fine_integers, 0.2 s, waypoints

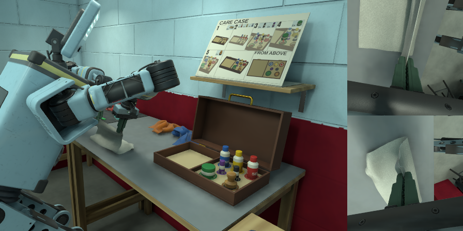R 353 -100 108, -20 26 -95, -98 1 21, 2. L 359 129 105, -25 -10 -96, -97 1 25, 2. Base. Camera -225 -1090 477, 66 71 -25, 74 -68 3
35294,-10037,10784,-21242,22074,5085,189,35940,12917,10457,20504,-20400,-1587,194,0,0,0

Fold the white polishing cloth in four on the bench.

35734,-10185,11751,-20934,21705,5232,0,36394,13075,11512,20641,-20553,-1350,0,-4,1,0
